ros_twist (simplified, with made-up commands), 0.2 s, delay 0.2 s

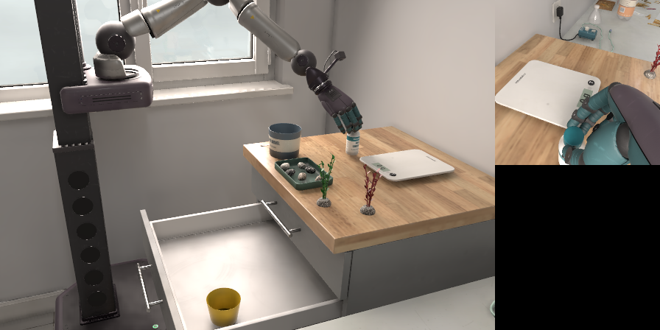R 698 -338 382, 51 2 -86, 3 -100 0, 19, tips 15 28 124, 22 62 126, 4 62 125, -12 56 122, -27 58 110. Camera -48 -1461 823, 31 86 -40, 94 -34 0

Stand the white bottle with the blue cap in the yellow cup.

twist: {linear: {x: -0.173, y: -0.086, z: 0.058}, angular: {x: 0.00, y: 0.00, z: -0.18}}
gripper: {position: 0.004}
thumb: {thumb_x: 0.000, thumb_y: 0.000, thumb_z: 0.000}
index: {index_x: 0.000, index_y: 0.000, index_z: 0.000}
middle: {middle_x: 0.000, middle_y: 0.000, middle_z: 0.000}
ring: {ring_x: 0.000, ring_y: 0.000, ring_z: 0.000}
little: {little_x: 0.000, little_y: 0.000, little_z: 0.000}
